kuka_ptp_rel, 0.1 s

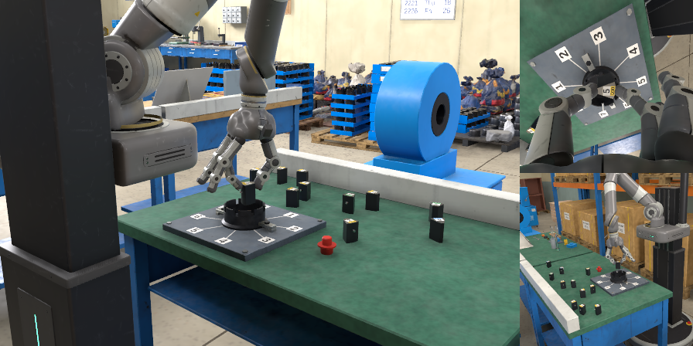R joints 58 41 62 138 -69 47 -113, 393 -1 136, -8 4 -100, -86 51 9, 26, tips 0 -26 176, 30 96 176, 0 24 177, -30 105 172. Torso joints 837. Base. Camera -590 -865 512, 74 62 -26, 64 -77 -1

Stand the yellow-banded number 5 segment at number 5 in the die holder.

PTP_REL {A1 -2.14, A2 0.41, A3 0.18, A4 0.03, A5 -0.70, A6 0.13, A7 1.57}
GRIP(11.9)
